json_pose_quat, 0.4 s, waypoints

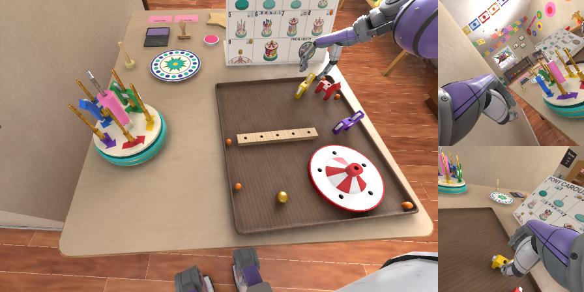R 560 -469 829, -13 22 -97, 86 51 0, 44, tips 15 17 125, 21 77 125, 4 76 126, -13 78 122. L 518 362 909, 43 -24 -87, -76 42 -50, 10, tips 15 -34 125, 21 -60 126, 4 -59 125, -12 -60 122. Base. Head -18 59. Camera 174 -21 1205, 48 -16 -86, -31 -95 0
{"right": {"position": [0.560, -0.469, 0.829], "rotation": [0.113, -0.490, -0.862, -0.063], "gripper": 0.044, "thumb": [0.015, 0.017, 0.125], "index": [0.021, 0.077, 0.125], "middle": [0.004, 0.076, 0.126], "ring": [-0.013, 0.078, 0.122]}, "left": {"position": [0.518, 0.362, 0.909], "rotation": [0.130, -0.488, 0.834, -0.222], "gripper": 0.010, "thumb": [0.015, -0.034, 0.125], "index": [0.021, -0.060, 0.126], "middle": [0.004, -0.059, 0.125], "ring": [-0.012, -0.060, 0.122]}, "base": [0.000, 0.000, 0.000], "head": [-0.318, 1.036]}

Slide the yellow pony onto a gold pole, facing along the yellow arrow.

{"right": {"position": [0.561, -0.470, 0.796], "rotation": [0.113, -0.489, -0.863, -0.062], "gripper": 0.023, "thumb": [0.015, 0.029, 0.125], "index": [0.021, 0.068, 0.125], "middle": [0.004, 0.065, 0.126], "ring": [-0.012, 0.068, 0.122]}, "left": {"thumb": [0.015, -0.034, 0.124], "middle": [0.004, -0.060, 0.125], "ring": [-0.012, -0.061, 0.122]}}
